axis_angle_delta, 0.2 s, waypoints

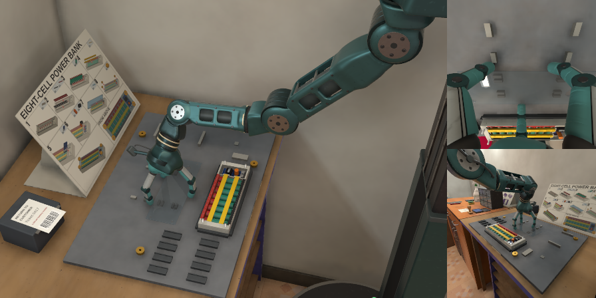R 591 -17 29, 0 0 -100, -61 -79 0, 107, tips 0 -60 152, 51 30 152, -57 33 152. Base. Camera 271 1108 1267, 11 -72 -68, -99 -14 0

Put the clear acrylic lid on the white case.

position: 0.0 0.0 0.0; gripper: 10.4; thumb: 0.0 -0.8 0.0; index: -1.1 -0.6 0.0; middle: 0.1 -0.1 0.1
